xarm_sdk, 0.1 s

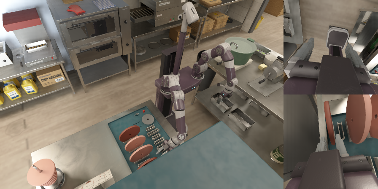R 507 -572 171, -1 -77 -64, -100 2 0, 30. L 397 186 229, 0 0 -100, 0 -100 0, 94. Base. Camera 868 -937 1398, -57 34 -75, 51 86 0
right.set_servo_cartesian([507.0, -572.3, 170.6, 179.7, -50.2, -90.6])
right.set_gripper_position(270)
left.set_servo_cartesian([397.4, 186.4, 228.9, -180.0, 0.1, 0.0])
left.set_gripper_position(850)
base.move(0.0, 0.0, 0.0)

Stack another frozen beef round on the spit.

right.set_servo_cartesian([506.5, -576.3, 167.5, 179.7, -50.2, -90.6])
left.set_servo_cartesian([397.3, 186.6, 228.8, -180.0, 0.0, 0.0])
